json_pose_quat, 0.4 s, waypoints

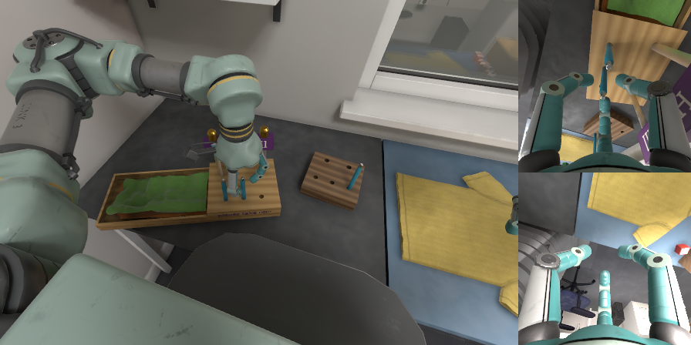R 347 -308 250, 0 0 -100, -17 -99 0, 44, tips 0 -30 147, 26 15 147, -26 15 147. L 377 167 127, 0 0 -100, 43 90 0, 37, tips 0 26 146, 23 -13 147, -23 -13 146. Base. Head 19 52. Camera 96 24 559, 58 21 -79, 33 -94 0
{"right": {"position": [0.347, -0.308, 0.250], "rotation": [0.000, -0.996, 0.086, 0.002], "gripper": 0.044, "thumb": [0.000, -0.030, 0.147], "index": [0.026, 0.015, 0.147], "middle": [-0.026, 0.015, 0.147]}, "left": {"position": [0.377, 0.167, 0.127], "rotation": [0.002, -0.221, -0.975, 0.000], "gripper": 0.037, "thumb": [0.000, 0.026, 0.146], "index": [0.023, -0.013, 0.147], "middle": [-0.023, -0.013, 0.146]}, "base": [0.000, 0.000, 0.000], "head": [0.339, 0.905]}

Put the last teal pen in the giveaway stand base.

{"right": {"position": [0.347, -0.308, 0.251], "rotation": [0.002, -0.996, 0.085, 0.001]}, "left": {"position": [0.400, 0.132, 0.177], "gripper": 0.036, "index": [0.023, -0.013, 0.146]}}
